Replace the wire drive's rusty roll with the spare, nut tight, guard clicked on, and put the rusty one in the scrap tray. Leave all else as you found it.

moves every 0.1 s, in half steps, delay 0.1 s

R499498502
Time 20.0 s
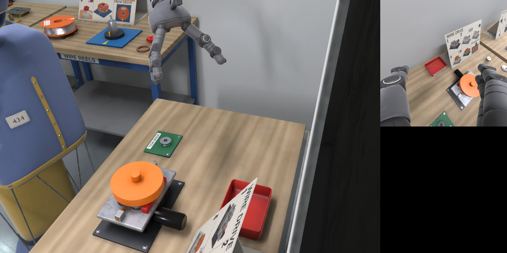C538 R493604447533566433411497454152t500408677i515590678m485590678e374522451

B496502497
B487508488
B476516476
B465522466
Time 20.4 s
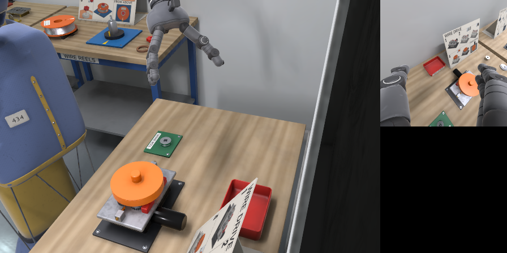C538 R488604446530567432410497457152t500408677i515590678m485590678e369522456

B457527458
B452531454
B451532452
B454530454
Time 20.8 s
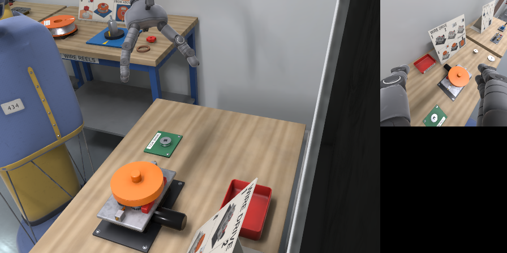C538 R470603449521566428405497470152t500408677i515590678m485590678e354522473

B459527460
B467521469
B478514479
B490506491
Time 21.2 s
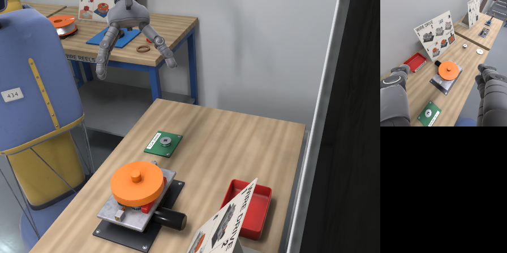C538 R458603451514566426402497479152t500408677i515590678m485590678e345522486

hold
hold
R495496502
hold
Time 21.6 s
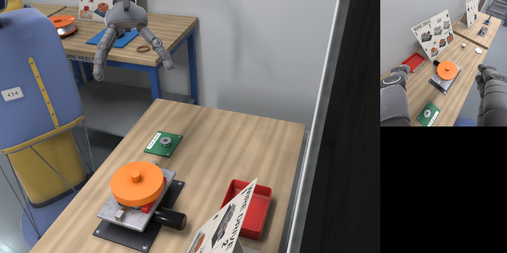C538 R457604450513566427402497480152t500408677i515590678m485590678e344522486

hold
hold
hold
R499504496497492501500t500504500i500496500m500496500e484492503
